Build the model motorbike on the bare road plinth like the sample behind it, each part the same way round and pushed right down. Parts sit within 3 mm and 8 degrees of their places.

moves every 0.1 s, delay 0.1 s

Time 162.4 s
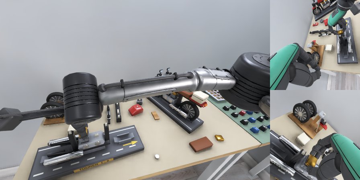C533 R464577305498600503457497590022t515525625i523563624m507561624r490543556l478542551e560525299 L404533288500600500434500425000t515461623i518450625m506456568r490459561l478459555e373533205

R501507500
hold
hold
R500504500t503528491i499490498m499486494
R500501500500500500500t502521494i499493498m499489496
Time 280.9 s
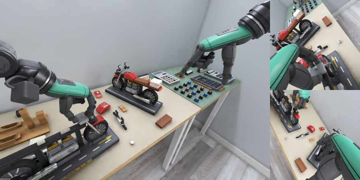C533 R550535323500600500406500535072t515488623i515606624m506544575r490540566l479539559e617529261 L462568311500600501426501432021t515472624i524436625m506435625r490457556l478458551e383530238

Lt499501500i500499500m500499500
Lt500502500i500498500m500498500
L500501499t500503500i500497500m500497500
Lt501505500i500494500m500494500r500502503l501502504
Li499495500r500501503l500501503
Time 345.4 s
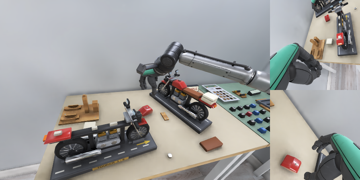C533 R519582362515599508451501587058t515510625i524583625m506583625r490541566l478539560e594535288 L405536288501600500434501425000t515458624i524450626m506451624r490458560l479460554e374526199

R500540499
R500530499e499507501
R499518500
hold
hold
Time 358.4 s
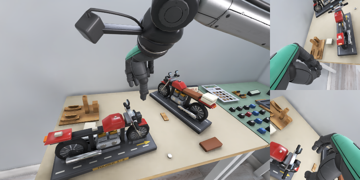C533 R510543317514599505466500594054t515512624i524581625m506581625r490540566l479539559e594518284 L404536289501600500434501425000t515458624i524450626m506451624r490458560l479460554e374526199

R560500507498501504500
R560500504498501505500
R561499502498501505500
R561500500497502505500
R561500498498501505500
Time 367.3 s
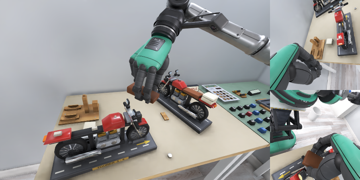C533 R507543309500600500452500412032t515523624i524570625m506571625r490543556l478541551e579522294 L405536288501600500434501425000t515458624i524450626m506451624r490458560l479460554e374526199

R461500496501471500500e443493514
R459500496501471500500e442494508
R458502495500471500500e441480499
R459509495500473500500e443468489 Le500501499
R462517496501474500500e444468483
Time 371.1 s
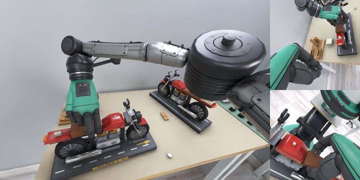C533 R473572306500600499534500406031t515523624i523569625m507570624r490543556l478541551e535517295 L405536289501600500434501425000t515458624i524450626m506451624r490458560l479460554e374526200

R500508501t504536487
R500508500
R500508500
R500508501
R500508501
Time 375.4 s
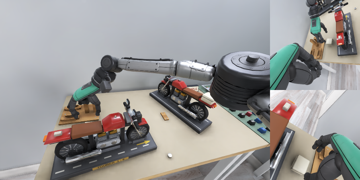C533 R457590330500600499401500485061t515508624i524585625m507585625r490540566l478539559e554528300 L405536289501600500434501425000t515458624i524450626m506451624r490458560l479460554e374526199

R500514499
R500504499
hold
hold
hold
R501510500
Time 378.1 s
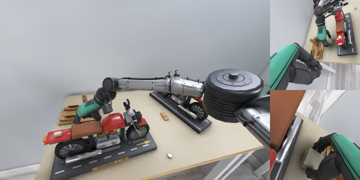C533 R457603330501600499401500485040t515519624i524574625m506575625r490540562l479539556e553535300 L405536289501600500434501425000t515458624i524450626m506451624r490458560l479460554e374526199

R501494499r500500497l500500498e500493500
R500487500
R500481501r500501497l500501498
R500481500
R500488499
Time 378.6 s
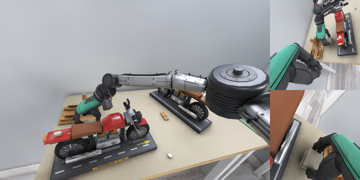C533 R458596330501600500401500485040t515519624i524574626m506574625r491541558l479540552e554531300 L405536288501600500434501425000t515458624i524450626m506451624r490458560l479460554e374526199

R500496499r499501499l500501499
hold
hold
R500488501t502523495r500501499
R500475502499501500500
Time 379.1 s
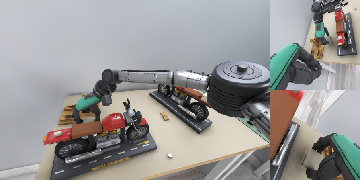C533 R458593330501600499401501485040t515519624i524574626m506574625r490542557l478541551e554530300 L405536288501600500434501425000t515458624i524450626m506451624r490458560l479460554e374526199

R501461500496503501500e502484498
R504452495491505501500e504480497
R509445488482509500500e509482496
R515444481473513500500e516488496
R521446478466515500500e522501498
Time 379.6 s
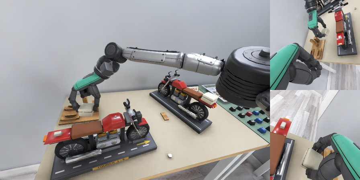C533 R461568325498597474400498499040t515519624i524574626m506574625r490542556l478541551e559521298 L405536288501600500434501425000t515458624i524450626m506451624r490458560l479460554e374526199

R527449478462516498500e525515500
R533454480460515496500e526520500
R536456484461513495500e525522499
R535462488466510495500e522524498
R533470491472507495500e518523498
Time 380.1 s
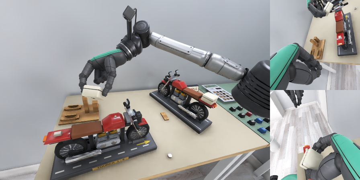C533 R479540312488557419404514523040t515519624i524574626m506574625r490542556l478541551e572531298 L405536288501600500434501425000t515458624i524450626m506451624r490458560l479460554e374526199

R527478494478505495500e513518498
R520485496484503496500e509514498
R510492498491501498500e503507499
R503497499e500502500
Re498501501
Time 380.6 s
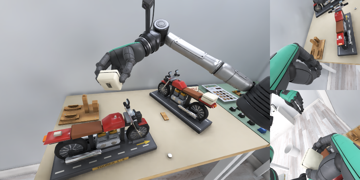C533 R486534310487541410405523524040t515519624i524574626m506574625r490542556l478541551e577536297 L405536288501600500434501425000t515458624i524450626m506451624r490458560l479460554e374526199

hold
hold
R493504494503500493500
R484508487507501485500
R475513481511504478500
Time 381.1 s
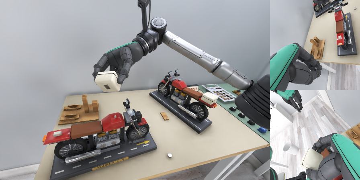C533 R483536308492546412408531525040t515519624i524574626m506574625r490542556l478541551e574534297 L405536288501600500434500425000t515458624i524450626m506451624r490458560l479460554e373526199

R470517478516507473500
R468519479522510471500e476462499
R467519482527514472500e472455495
R468517486532517477500
R469514490535518483500
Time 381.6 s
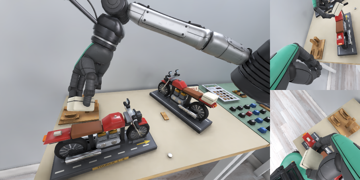C533 R467547299506579440441552562040t515519624i524574626m506574625r490542556l478541551e561514296 L405536288501600500434500425000t515458624i524450626m506451624r490458560l479460554e374526199

R470511493537519490500
R470511495537517496500
R473515496533513501500e470471482
R478520496526509504500e472481485
R487523496515505504500e482493493
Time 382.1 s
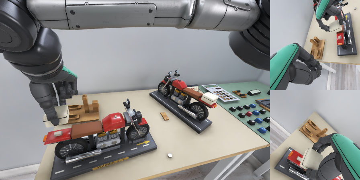C533 R452557300503600495466505594040t515519624i524574626m506574625r490542556l478541551e545498288 L405536289501600500434501425000t515458624i524450626m506451624r490458560l479460554e374526199

R496523496506501502500e490503500
R500513498e497502501
R500505499
hold
hold
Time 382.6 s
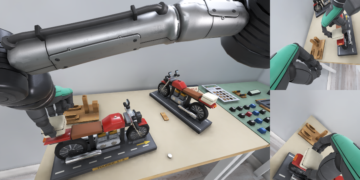C533 R451564299501600501467500594040t515519624i524574626m506574625r490542556l478541551e542498288 L405536289501600500434501425000t515458624i524450626m506451624r490458560l479460554e374526199

hold
R501501500
R501502499499501500500
R501503499
R501503499500500501500
R501504500500500501500
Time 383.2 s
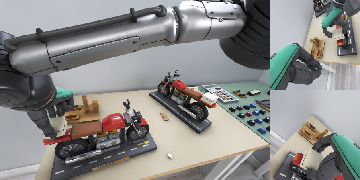C533 R451565299501600500468500595040t515519624i524574626m506574625r490542556l478541551e542499288 L405536289501600500434501425000t515458624i524450626m506451624r490458560l479460554e374526199

R500503500
R500503499
R500503499
R500503500
R500503500
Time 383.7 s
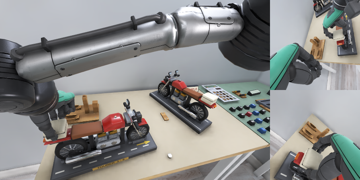C533 R451567299500600500468500595040t515519624i524574626m506574625r490542556l478541551e542500288 L405536289501600500434501425000t515458624i524450626m506451624r490458560l479460554e374526199

hold
hold
Rt503527493i498485497m499486496r500501500
R500504500t504535489i498481495m499483494
R500507500t504536488m499482494
R501509499t504538487i498480494m500481493
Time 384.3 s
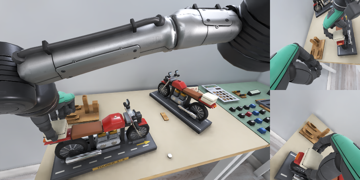C533 R451568299500600500468500595040t515519624i524573625m506574625r490543556l478541551e542500289 L405536289501600500434501425000t515458624i524450626m506451624r490458560l479460554e374526199

R501509499i498480495
R501510500
R501510500
R501510500
R501511500
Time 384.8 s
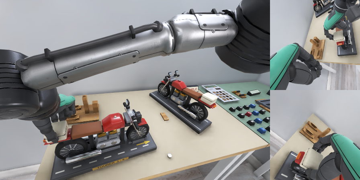C532 R450569299499600501468499595039t515519624i524573625m507573625r490543556l478541551e541501289 L404536289501600500434501425000t515458624i524450626m506451624r490458560l479460554e373526200

R501512500
R501513500
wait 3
R501507500
R501502500500500500500t502529492i499485497m499486496
R500502500t501510498i500495499m500495499
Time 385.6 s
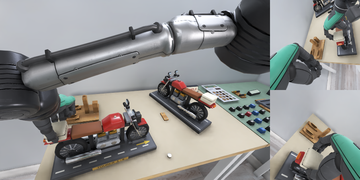C533 R451569299499600500468499595039t515519624i524573625m507573624r490543556l478541551e542501289 L404536289501600500434501425000t515458624i524450626m506451624r490458560l479460554e373526200

R500502500t500499500i500501500m500501500
Rt500499500
Rt500499500i500502500m500502500
Rt500499500i500502500m500502500
Rt500495500i500506500m500506500r500499501l500499501
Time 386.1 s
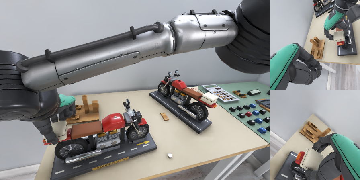C533 R451569299499600501468499595045t515516624i524576625m507576625r490543556l478541551e542501289 L405536289501600500434501425000t515458624i524450626m506451624r490458560l479460554e374526199

Rt500494500m500506500r500498504l500499504
Rt500497500m500503500r500499503l500499503
Rm500501500r500499507l501499506
R500497500t500501500
R500487500
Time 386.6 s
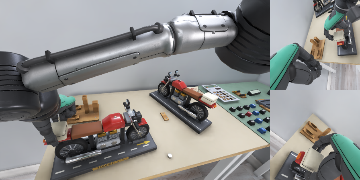C533 R451569299499600501468499595055t515511624i524581625m507581625r490541564l479539558e542501289 L405536289501600500434501425000t515458624i524450626m506451624r490458560l479460554e374526199

R500474500t500501500r500500502
R501461499l500500501
R501455499e506486491
R500460500r500500501e504487491
R500470500e502491493
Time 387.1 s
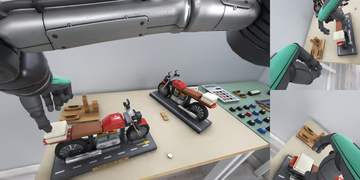C533 R451552299499600501468499595054t515512624i524581625m507581625r490541565l479539559e545495286 L405536288501600500434501425000t515458624i524450626m506451624r490458560l479460554e374526199

R500483500
hold
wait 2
Ri499502500m500499500
Rt500494501i498508501m499490497
Rt500486501i495516501m498471480
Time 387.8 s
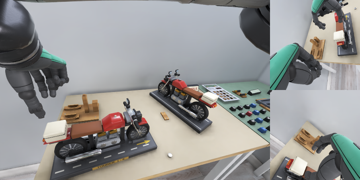C533 R451545299499600501468499595054t515512624i523582625m507580625r490540566l479539559e545493284 L405536288501600500434501425000t515458624i524450626m506451624r490458560l479460554e374526199

Rt500480499i494519499m499466462
Rt500482498i493515497m501477457
Ri496508498m501491472
Rm501499489
Rm500499496
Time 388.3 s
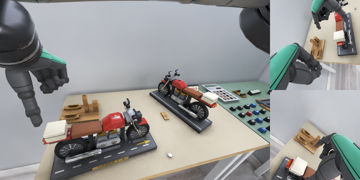C533 R451545299499600501468499595071t515488623i515605624m506544577r490540566l479539559e545494284 L405536288501600500434501425000t515458624i524450626m506451624r490458560l479460554e374526199

hold
R506501500500498500500t500505501i500489501
R515502501500495500500t500511501i500484500
R527503502500490500500t500514501i500485496
R538504503500484500500t500512498i500488488
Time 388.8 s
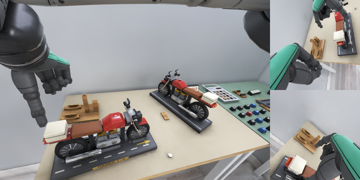C533 R455546299499600501463499593056t515496624i515591624m506543575r490540566l479539559e553495286 L405536288501600500434501425000t515458624i524450626m506451624r490458560l479460554e374526199

R544505504500479500500t500511492i501488484e559517505
R546505504499476499500t501513484i501489488e562522501
R546505503499475499500t501510485i501490494e561526496
R545504503500474500500t501510490i501495499
R543503503500473500500t501510496i501495500
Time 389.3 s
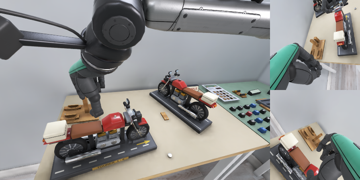C533 R479549300500600500428500570027t516516609i517573608m506543575r490540566l479539559e585508285 L405536288501600500434501425000t515458624i524450626m506451624r490458560l479460554e374526199

R543502504500472499500t500503500i501496499m500500499r500500499
R542501504500472499500t500499500i500498500r499500500
R542501504500472499500t500501499
R542500504500471499500t500503499
R542500503499471499500m500500501e520515483
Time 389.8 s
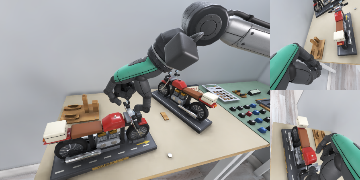C533 R501550302500600500403500525019t517522607i517569608m506543574r490540566l479539559e605524276 L405536288501600500434501425000t515458624i524450626m506451624r490458560l479460554e374526199

R542500503499471499500t500507498i501493497m500500499r501500498l500500499
R542499504500471500500t501501500i500501500m500500501r501500500l500499500
R542502504500472500500i499502501
R542507504500472499500t500498501r500500501
R539515503500473498500i500501500
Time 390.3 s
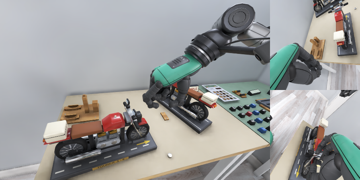C533 R526551304500600500406500467016t517525606i517569608m506543575r490540566l478539560e612530270 L405536288501600500434501425000t515458624i524450626m506451624r490458560l479460554e374526199

R533526503499474498500
R523537502499474499500
R513545502500476499500e497505505
R505551501500481499500
R501555500500487499500
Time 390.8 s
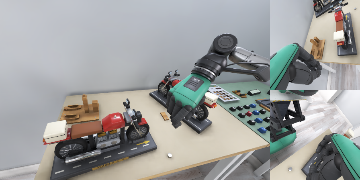C533 R537569305500600500427500432017t517525606i517570607m506543575r490540566l478539560e612534270 L405536289501600500434501425000t515458624i524450626m506451624r490458560l479460554e374526199

R500556500500493500500
R500551500
R501543500
R500533500
R500521500
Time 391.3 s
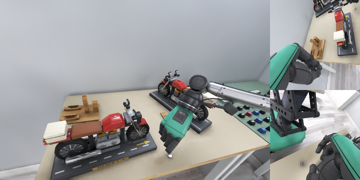C533 R537598305500600499433499426017t517525606i517570607m506543575r490540566l478539560e612541272 L405536289501600500434501425000t515458624i524450626m506451624r490458560l479460554e374526199

hold
R500501500
hold
hold
R500510499501499500500
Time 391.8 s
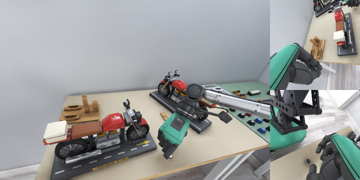C533 R537600305500600499433500426017t517525606i517570607m506543575r490540566l478539560e611541272 L405536289501600500434501425000t515458624i524450626m506451624r490458560l479460554e374526199

R499520499e498501503
R499521499
R500516500
R500510500
hold
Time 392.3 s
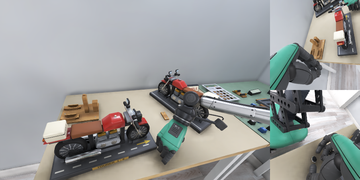C533 R537608305500600500434500425017t517525606i517570607m506543575r490540566l478539560e611542272 L405535288501600500434501425000t515458624i524450626m506451624r490458560l479460554e374526199

hold
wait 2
R501500500
R501501500
R500502500
hold
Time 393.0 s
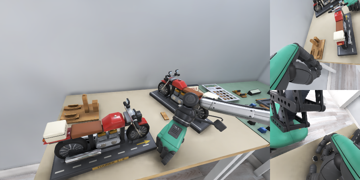C533 R537609305500600500434500425016t517525606i517569607m506543575r490540566l478539560e611542273 L405536288501600500434501425000t515458624i524450626m506451624r490458560l479460554e374526199

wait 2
Rt500505500i500496501
R500501500
Ri500496501
Ri501495500
R501502500
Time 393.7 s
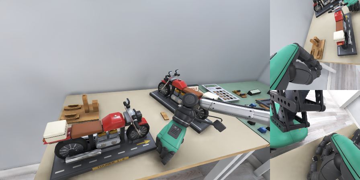C533 R537609305500600500434500425010t517529606i517566608m506543575r490540566l478539560e611542273 L405536288501600500434501425000t515458624i524450626m506451624r490458560l479460554e374526199

Rt500502500i500495500
R501501500i500496501
Rt500503500i500496501
Rt501503500i501496500
Ri500498500
